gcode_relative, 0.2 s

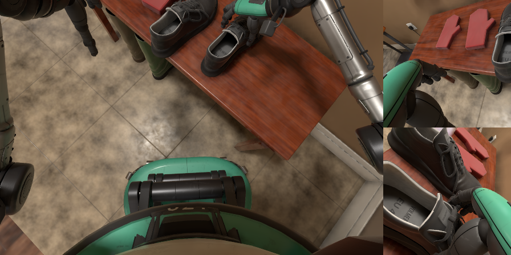R 607 -175 66, 1 1 -100, 69 73 1, 83, tips 15 -2 125, 21 96 126, 4 97 126, -12 97 122, -28 104 103. L 529 188 202, 0 0 -100, -100 0 0, 96, tips 15 12 123, 21 -106 124, 4 -106 125, -13 -107 122, -28 -104 102. Camera 236 -4 549, 16 -3 -99, -5 -100 2

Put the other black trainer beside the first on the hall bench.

T1 G91 G1 X0.5 Y0.6 Z34.7 A0.0 B0.0 C0.0 S96.0
T1 M100 (thumb) 0.0 -5.2 -0.9
T1 M100 (index) 0.1 3.0 -0.8
T1 M100 (middle) 0.0 3.6 0.1
T1 M100 (ring) 0.0 3.7 0.1
